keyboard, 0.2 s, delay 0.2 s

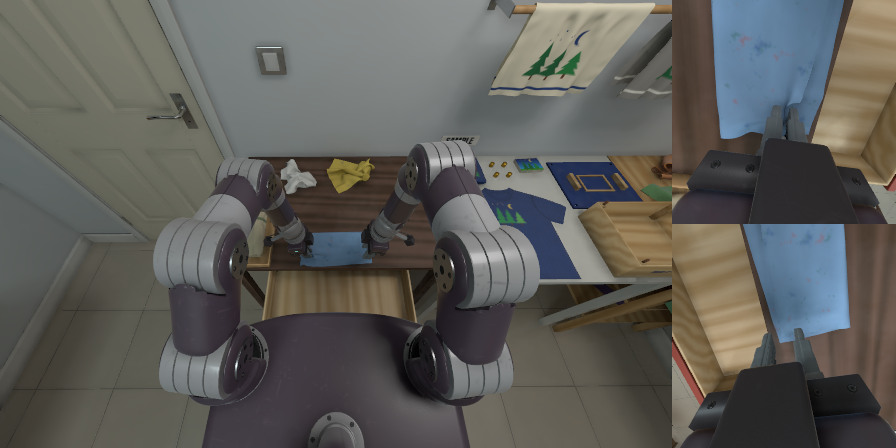R 103 782 395, -22 98 3, 1 -3 100, 28. L -100 834 413, 20 98 0, 0 0 -100, 10. Base. Head 0 57. Camera 1631, 0 84 54, 100 0 0

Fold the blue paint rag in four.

L> w1 x2
